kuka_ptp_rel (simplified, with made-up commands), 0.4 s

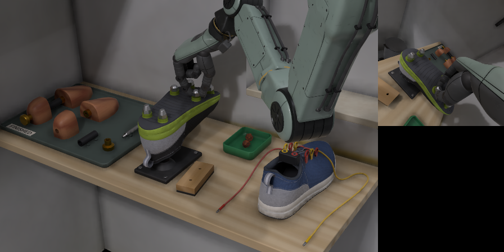R joints 42 19 96 25 -87 -49, 566 -318 975, 2 -11 -99, 99 17 0, 3, tips 18 39 148, 23 70 151, 8 52 83, -13 49 74. Torso joints 754. Camera -183 850 1647, 48 -73 -49, -85 -53 -4

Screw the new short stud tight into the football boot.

PTP_REL {A1 -4.57, A2 -3.36, A3 4.94, A4 -16.30, A5 5.07, A6 33.65}
GRIP(0.0)
SET_middle({middle_x 0.0, middle_y 0.7, middle_z -4.1})
SET_ring({ring_x 0.0, ring_y 1.4, ring_z -4.2})
